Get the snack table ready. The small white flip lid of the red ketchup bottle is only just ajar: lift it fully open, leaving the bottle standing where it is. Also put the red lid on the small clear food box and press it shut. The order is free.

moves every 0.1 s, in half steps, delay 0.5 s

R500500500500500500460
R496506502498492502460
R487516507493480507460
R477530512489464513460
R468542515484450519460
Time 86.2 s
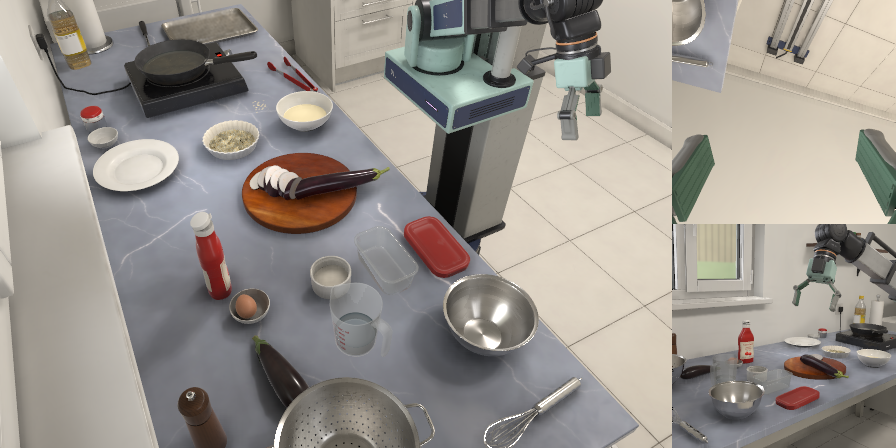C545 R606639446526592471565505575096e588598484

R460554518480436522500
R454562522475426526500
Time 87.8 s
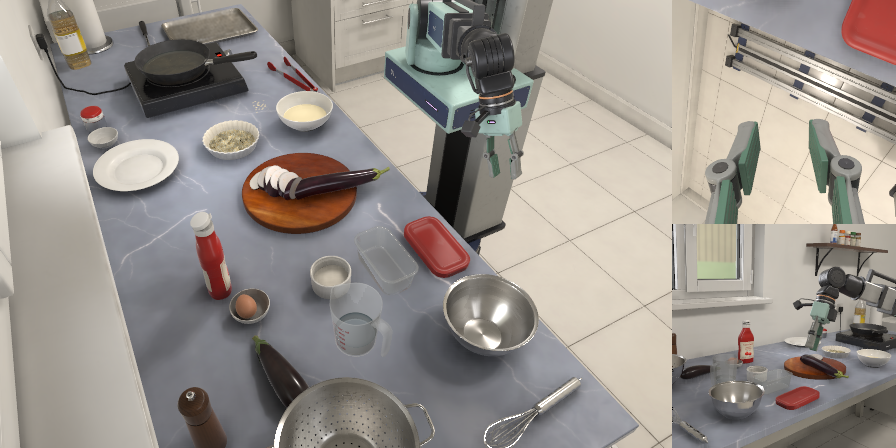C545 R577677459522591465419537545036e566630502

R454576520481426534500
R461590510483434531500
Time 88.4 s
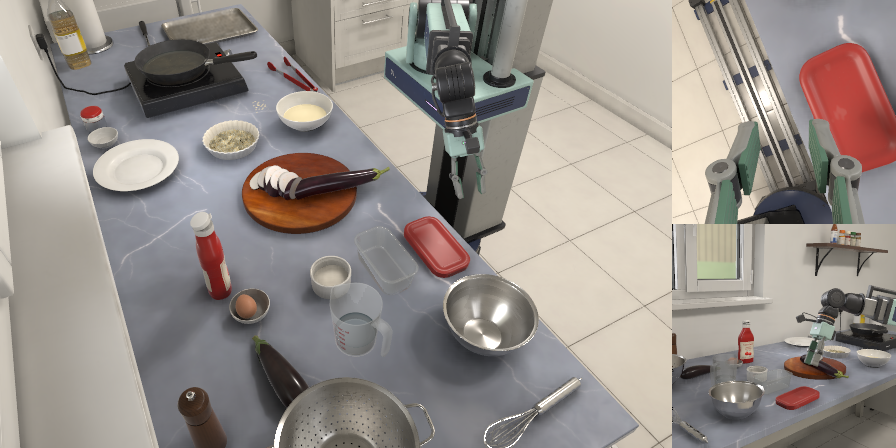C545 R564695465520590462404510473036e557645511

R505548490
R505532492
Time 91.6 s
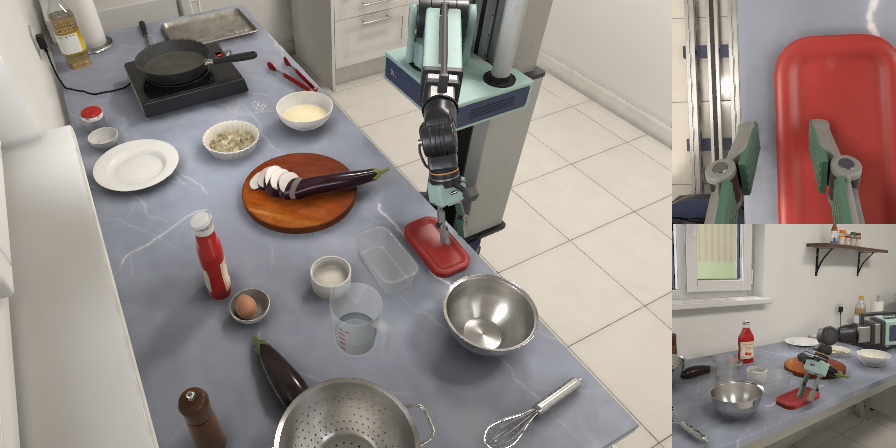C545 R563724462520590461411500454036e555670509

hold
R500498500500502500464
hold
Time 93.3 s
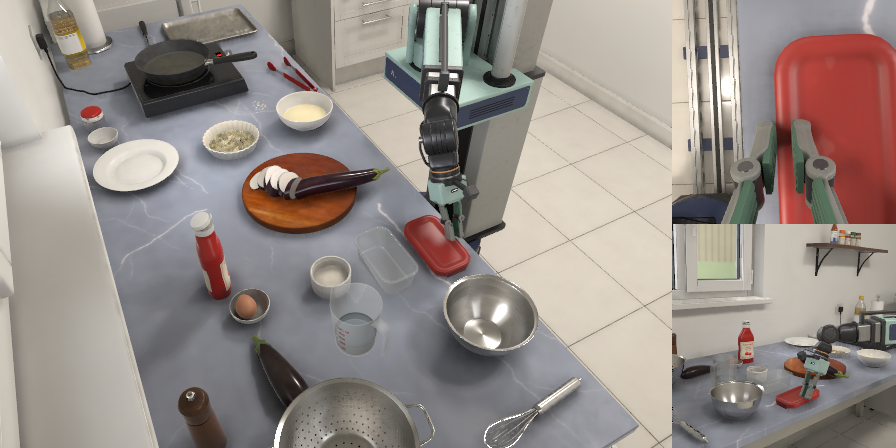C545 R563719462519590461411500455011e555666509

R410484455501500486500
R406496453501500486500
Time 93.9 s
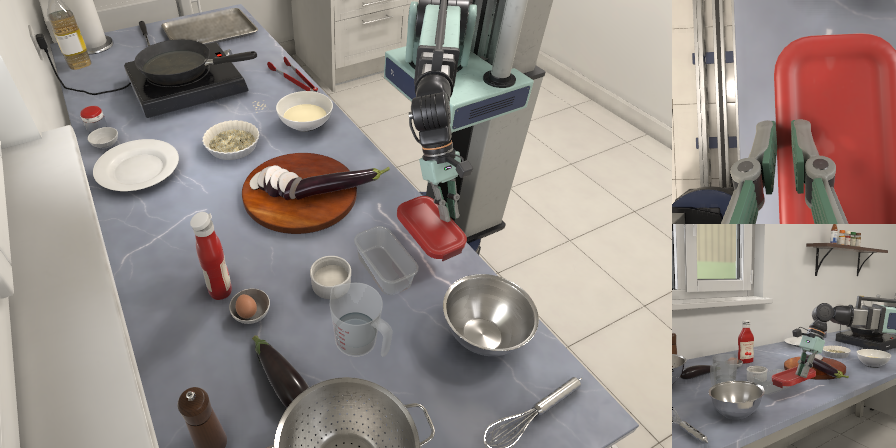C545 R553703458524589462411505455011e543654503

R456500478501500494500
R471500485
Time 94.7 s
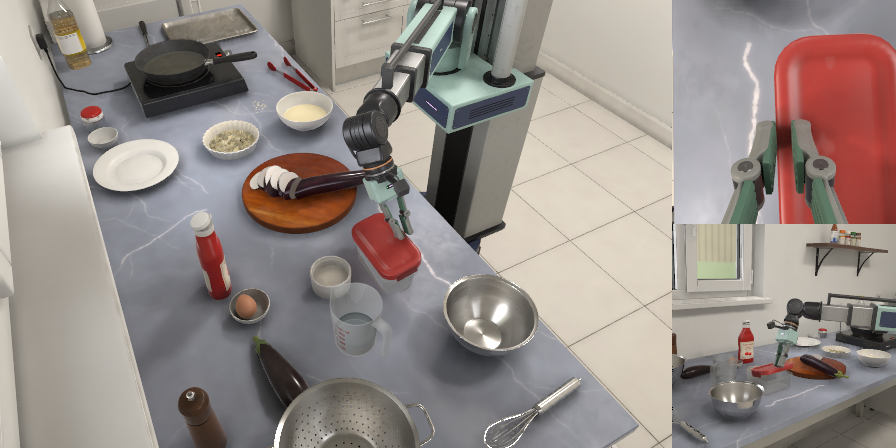C545 R529703446535586464412517455011e518655489

R498510500
R498512500
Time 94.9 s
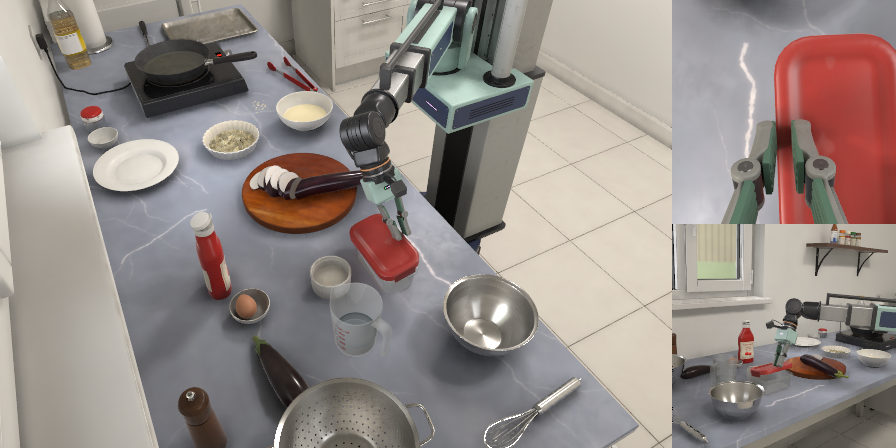C545 R529703445535586464412517455011e518655489

R500514500
R500514500
R502512500
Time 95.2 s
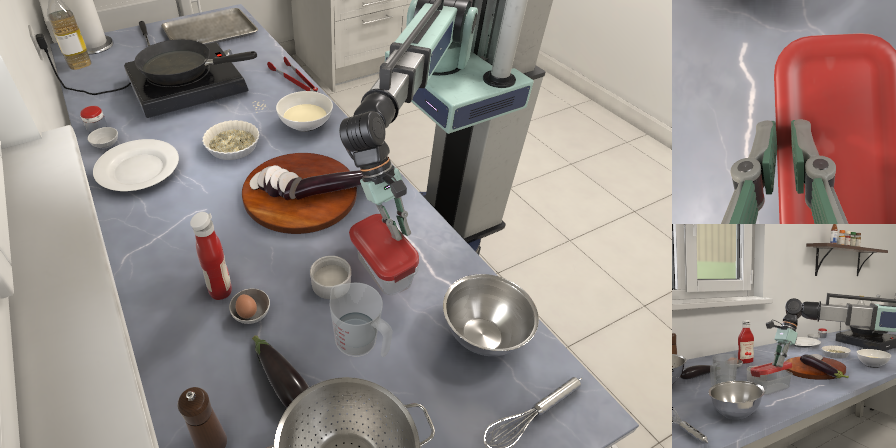C545 R528703445535586464412517455011e518655489

R504508502498500500500
R508504503
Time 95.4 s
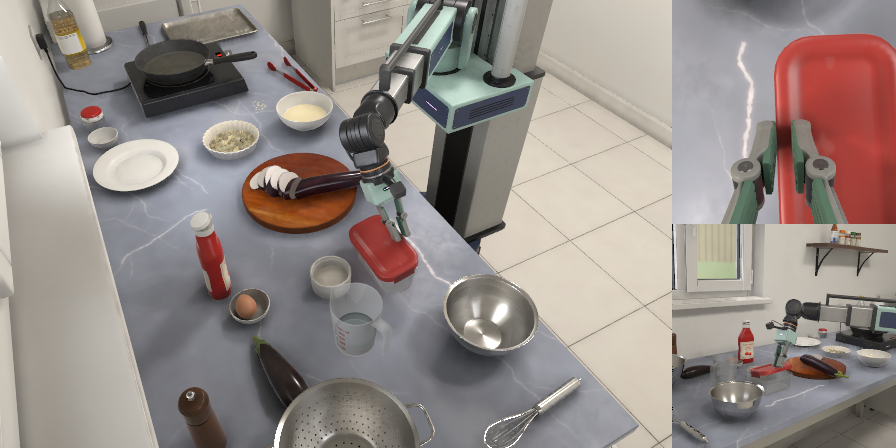C545 R528704445535586464412517455011e518656489

R510500505
R510500505
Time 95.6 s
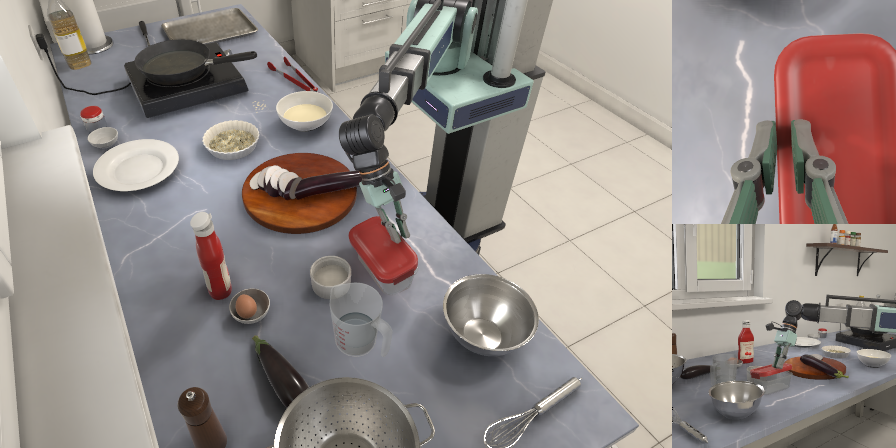C545 R528706445535586464412517455011e518657489

R508502505498500504500
R508506505497500506500
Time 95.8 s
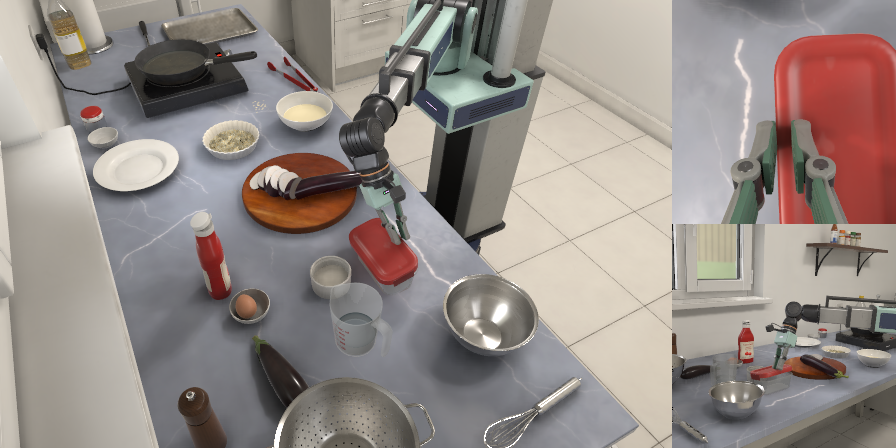C545 R529706445535586464412517455011e518658489

R508510503495500510500
R508512503495500512500
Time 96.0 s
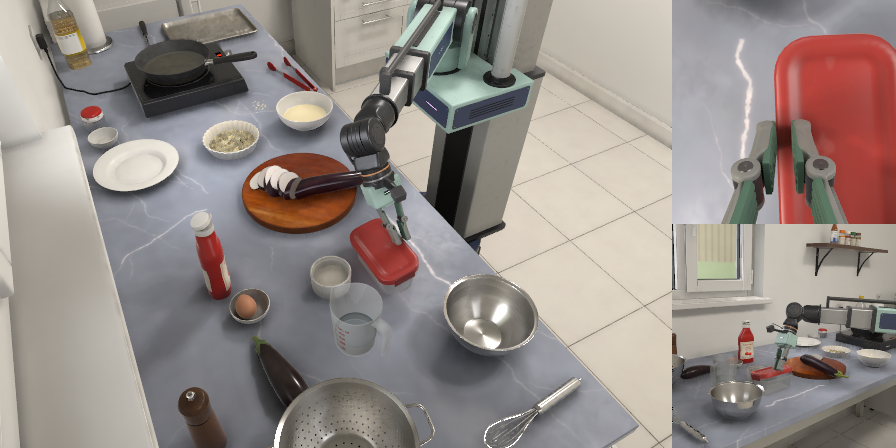C545 R529707446535586463412517455011e519658490

R506512503493500511500
R506512505493500511500
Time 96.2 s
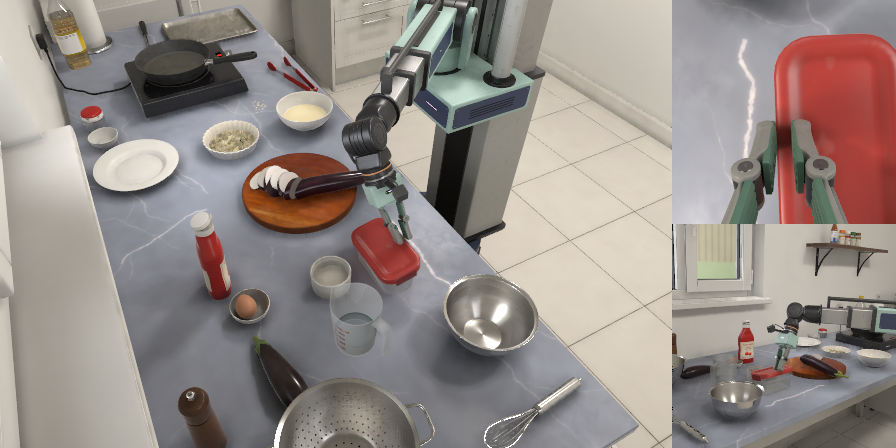C545 R530707446535586462412515455011e520658491

R506512505495500512500
R506512503495502512500
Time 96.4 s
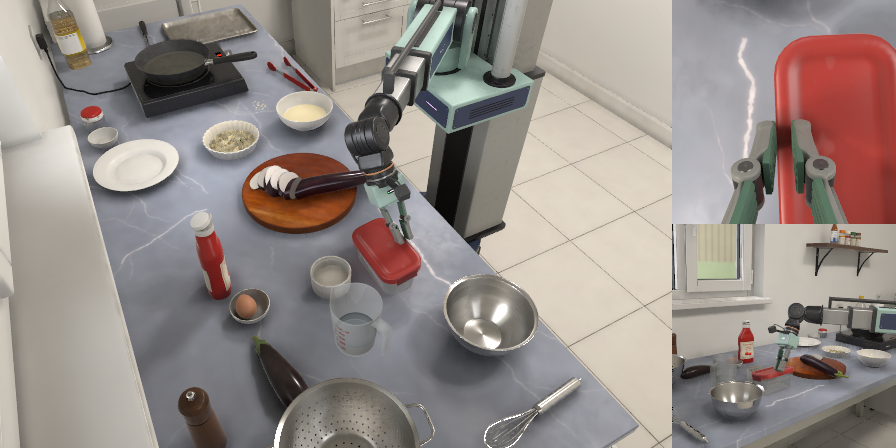C545 R531708447532586461412512454011e521659492

R504512502495502510500
R502510500495500508500
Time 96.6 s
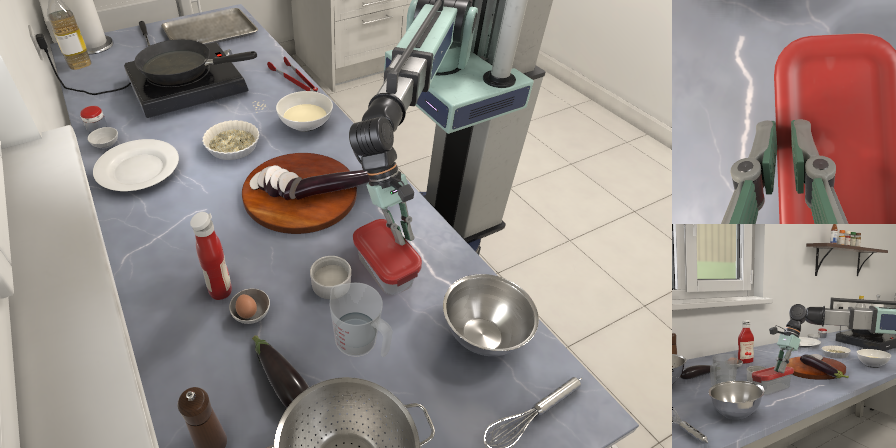C545 R531709447530587460412509454011e524659493

R500510500
R500510500500500502500
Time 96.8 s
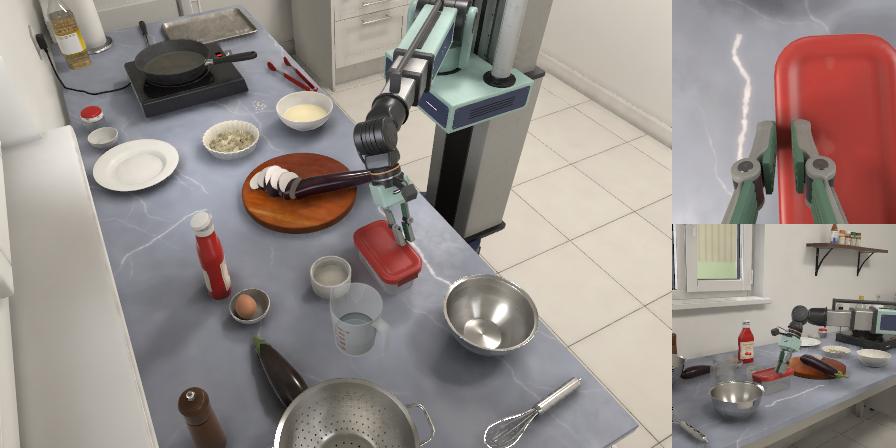C545 R532710447526587458411504454011e525660494

R500506500
R500500500
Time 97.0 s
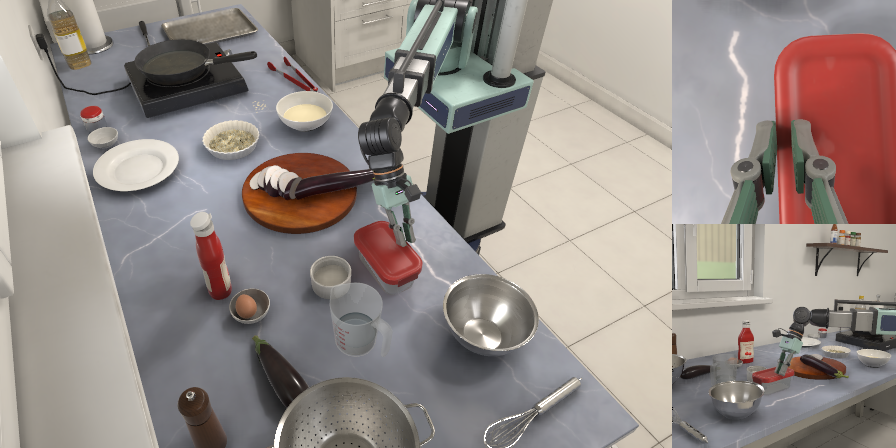C545 R532711447524587457411502455011e527661495

hold
hold
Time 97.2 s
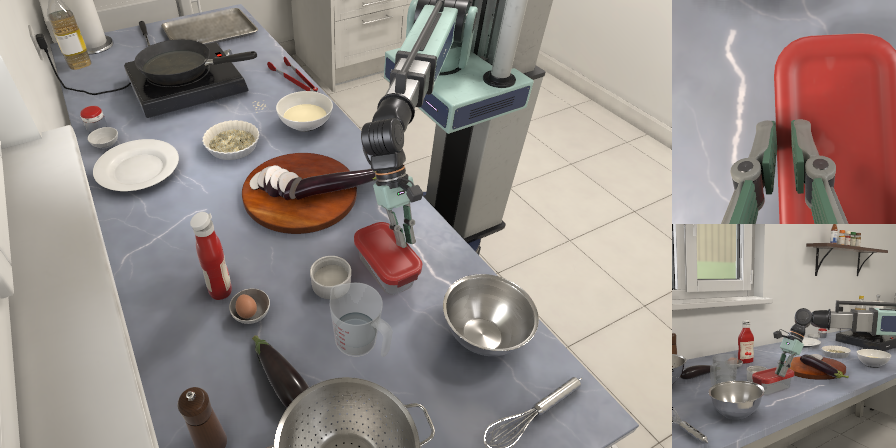C545 R532712447522587456411500454011e528662496

hold
hold
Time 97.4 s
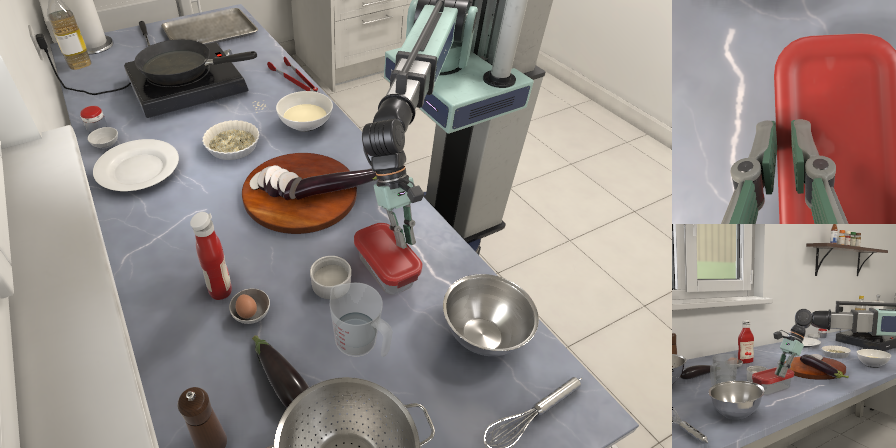C545 R532712447522587456411499454011e528662496

hold
R500500500500500500525
hold
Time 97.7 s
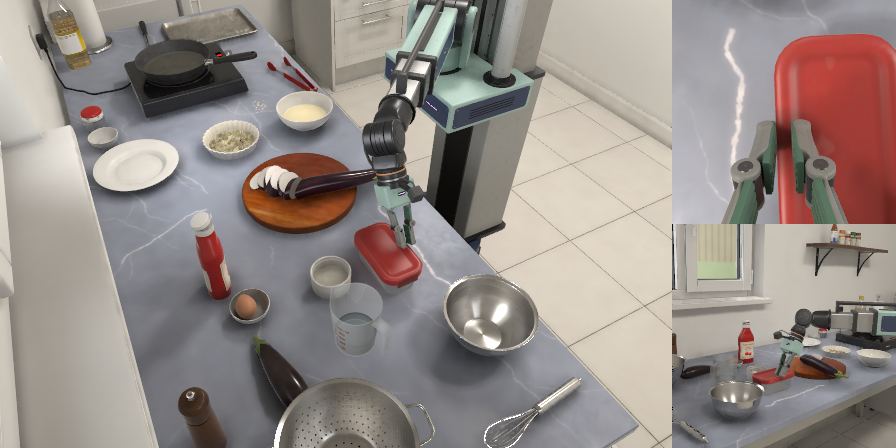C545 R532712447522587456411500455011e528662496

hold
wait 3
R500496500
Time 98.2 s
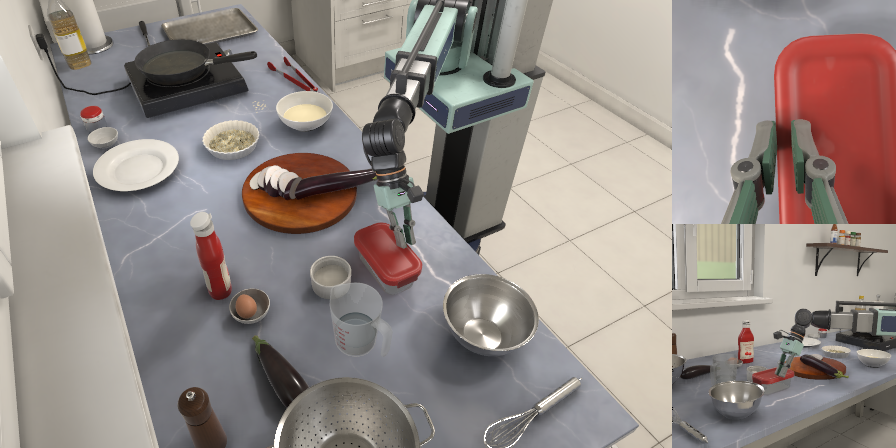C545 R532712447522587456411500455019e528662496

R500490500
R494484497
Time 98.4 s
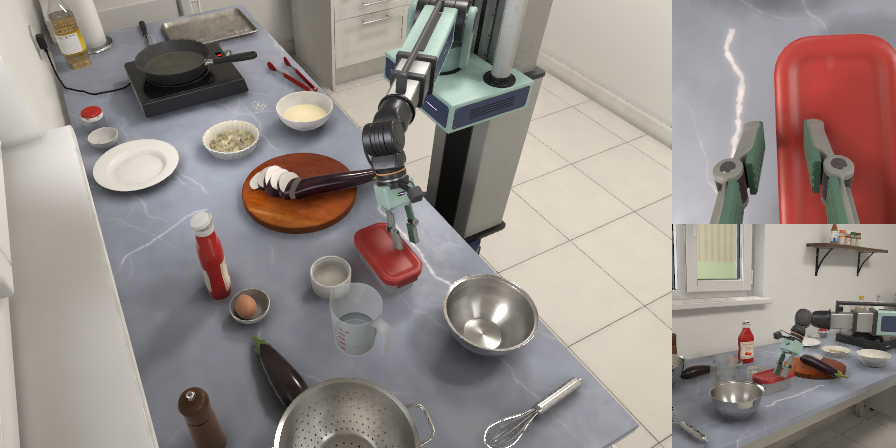C545 R532712447522587456411500455036e528662496

R481484490
R466488483
R454496475
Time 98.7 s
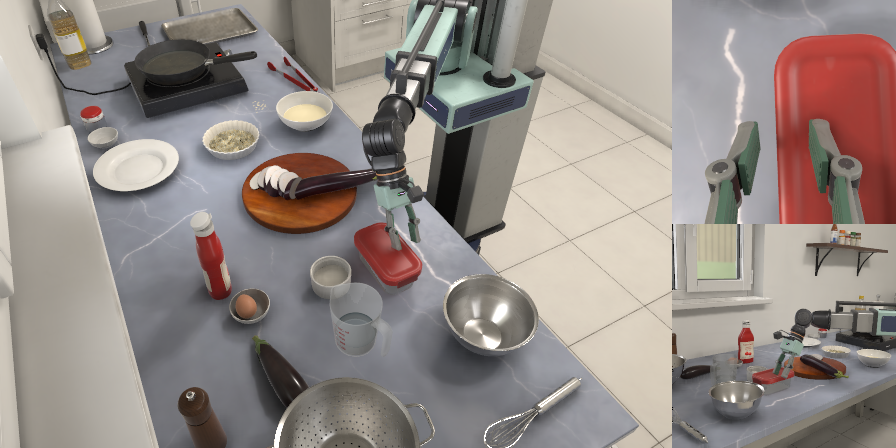C545 R532712447522587456411500455036e528662496

R454504477
R464512482
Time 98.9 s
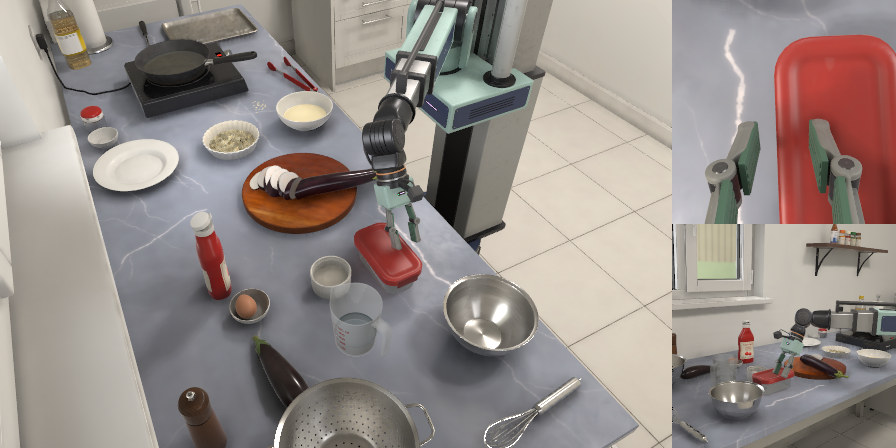C545 R532710447522587456411500455036e528661496

R479516490
R492518495
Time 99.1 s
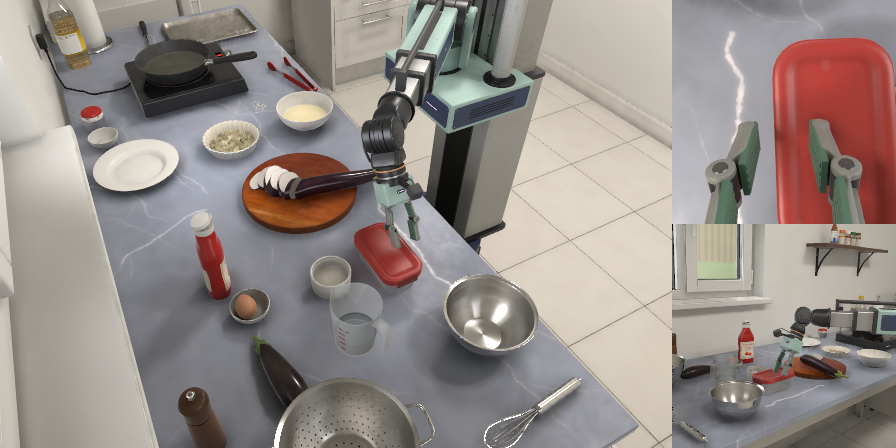C545 R530709446522587456411500455036e526659494

R498518500
R500516500
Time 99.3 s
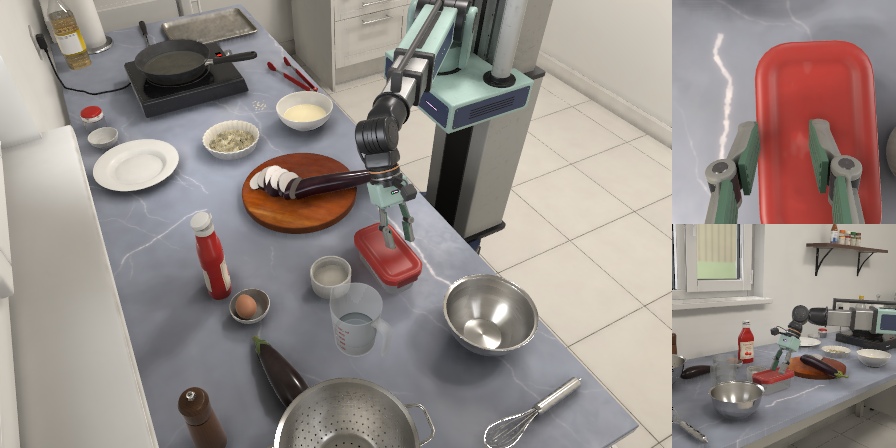C545 R525709444522587456411500455036e522660492

R500514500
R500518500
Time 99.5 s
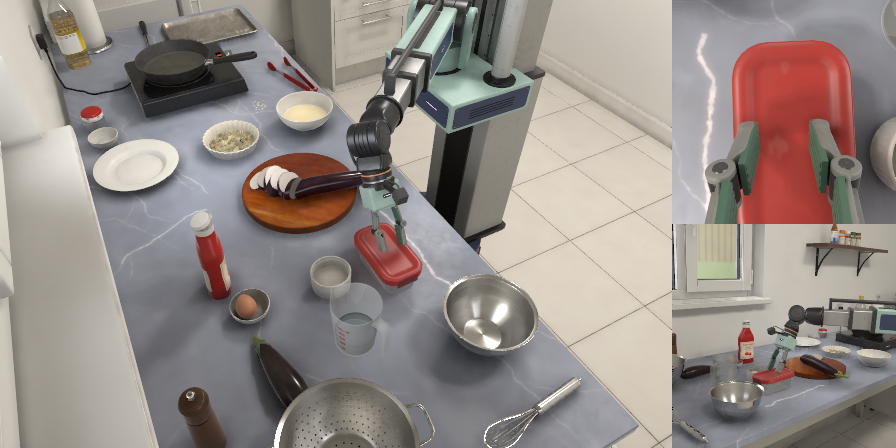C545 R523710443522587456411500455036e520661491

R500522500
R500524500
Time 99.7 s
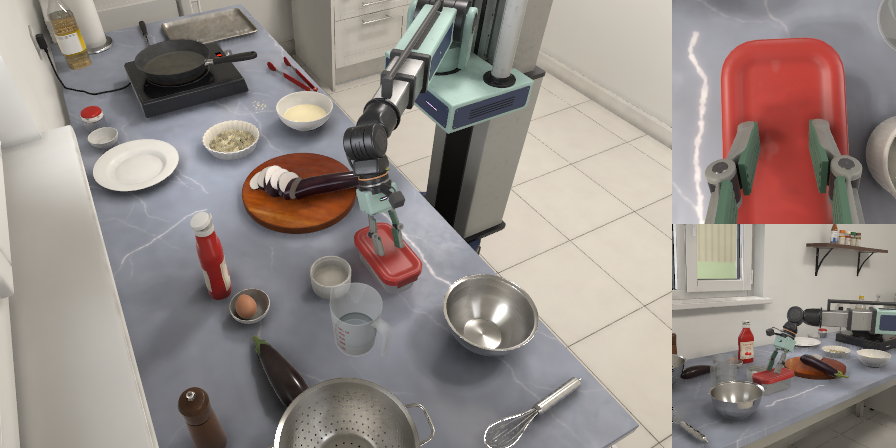C545 R523712443522587456411500455036e520662491

hold
R500524500
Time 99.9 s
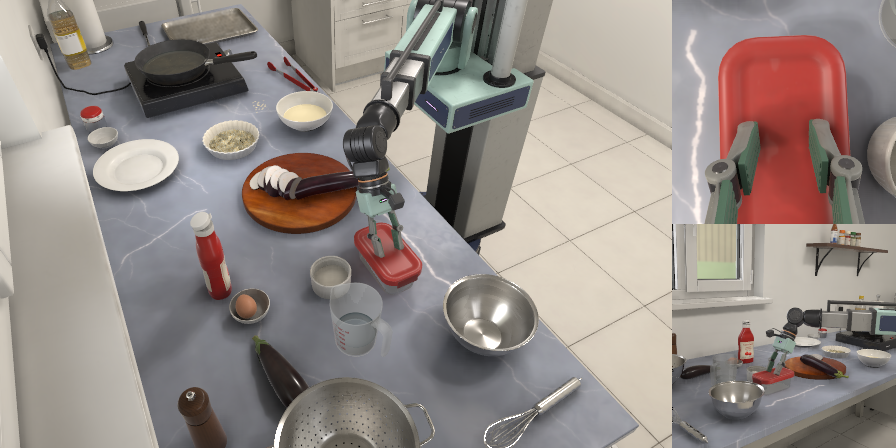C545 R523712443522587456411500455036e520662491

hold
hold
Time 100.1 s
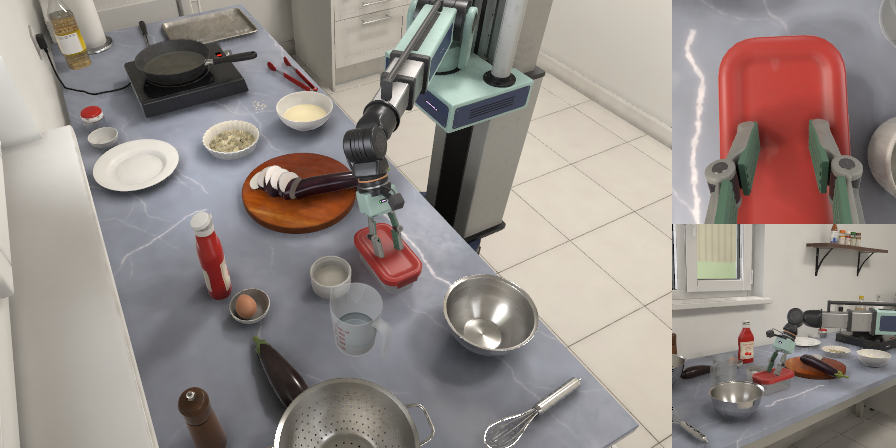C545 R523712443522587455411500455036e520663491

R500490500502500500509
R498452500
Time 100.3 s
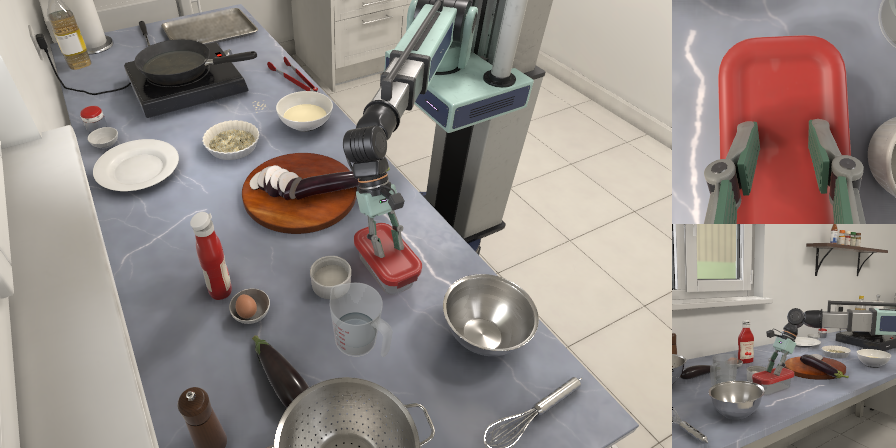C545 R523712443522586455411499455037e520663491

R492412499502506500500
R482388500504516500500
R452400499512540501500
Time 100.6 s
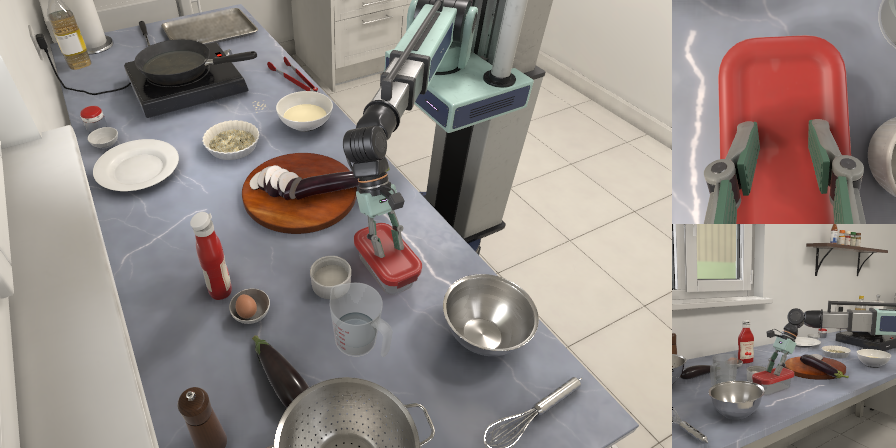C545 R523712443522586455411499455037e520663491

R420422500520564502500
R398442500522584502500
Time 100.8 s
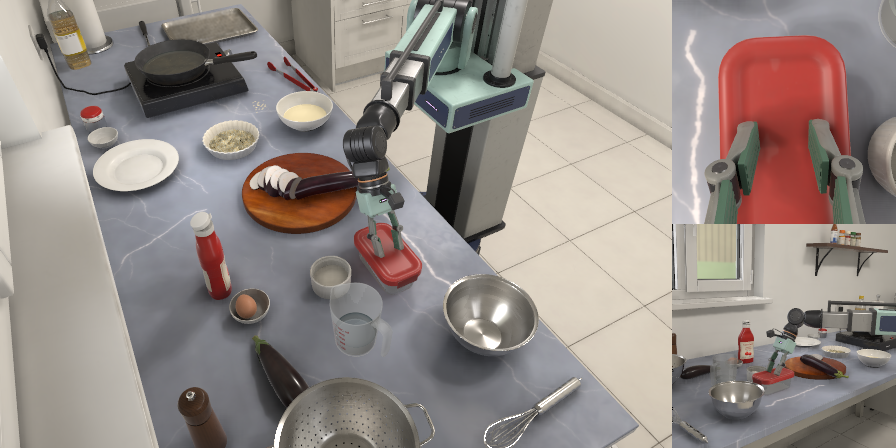C545 R523711443522587456411500455038e520661491

R390456499520592504500
R387464501513596507500
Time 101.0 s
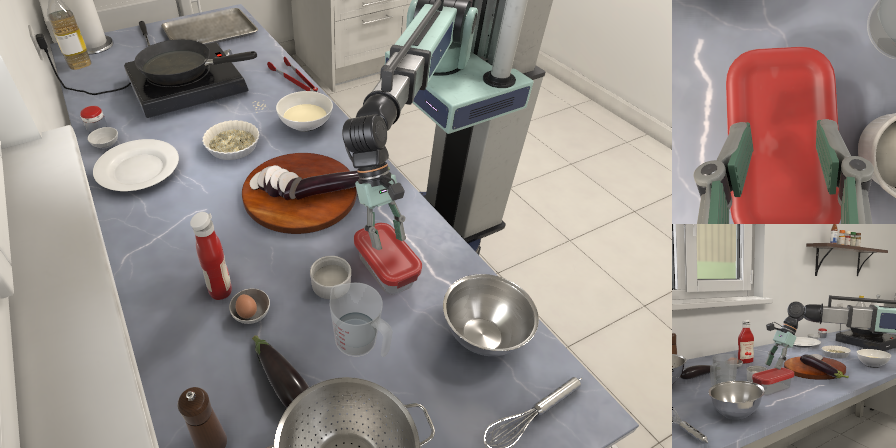C545 R522701443521587455409500458046e519653491

R387466501507596511500
R387468501501596512500
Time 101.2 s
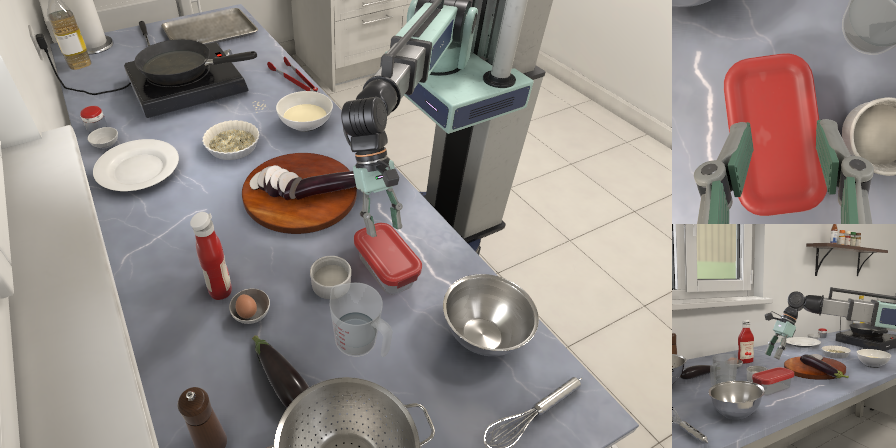C545 R516693443513589457404501473046e518645490

R387468501494596516500
R387466501488594517500
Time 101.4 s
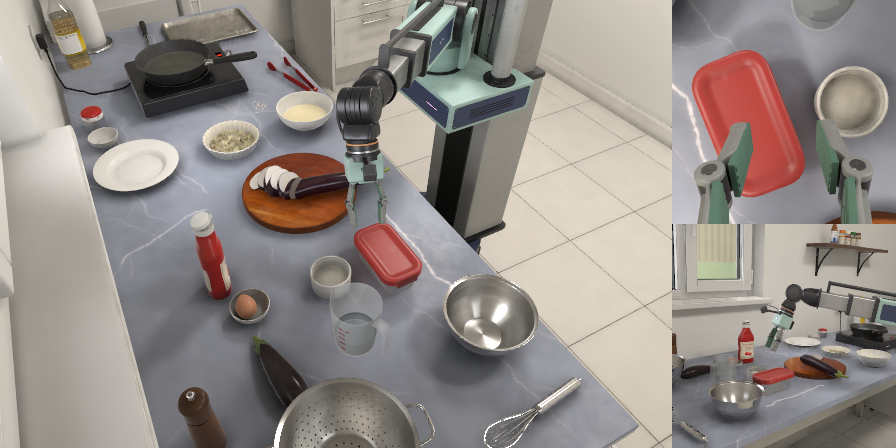C545 R506689443501592461400502500046e515640487

R385466501484592521500
R380468498478586520500
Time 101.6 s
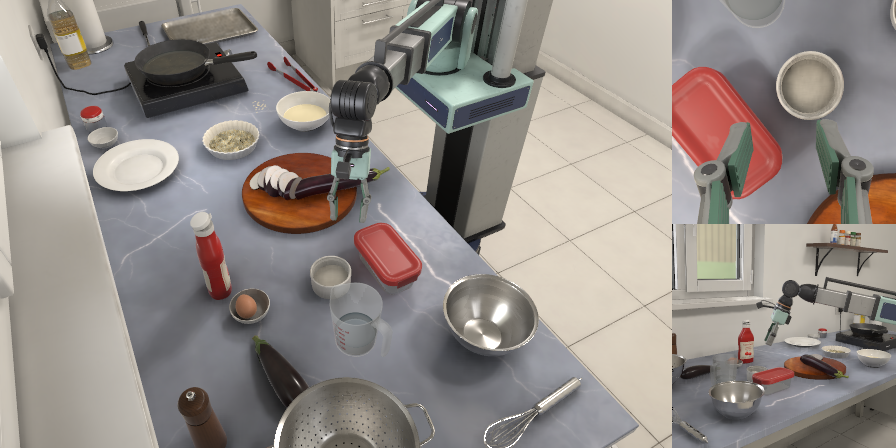C545 R496686443488593466404499529046e513637485

R378474492476578522500
R389486487480556516500
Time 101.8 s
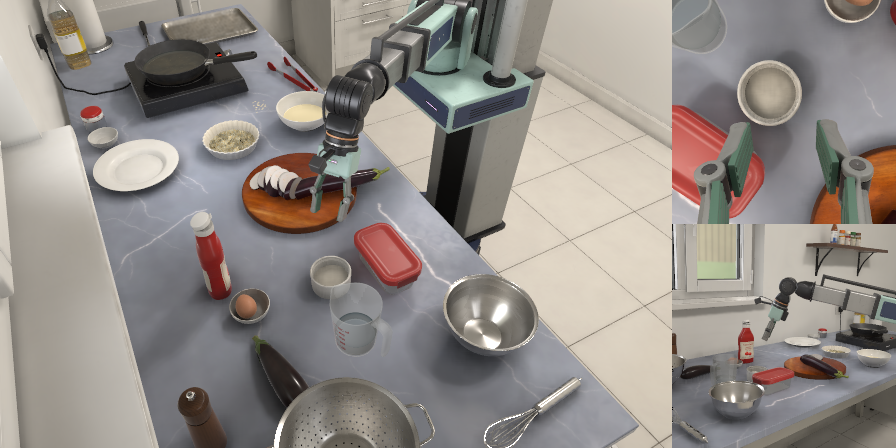C545 R484682443472592472421495561046e511635482

R405496481489532511500
R429502483
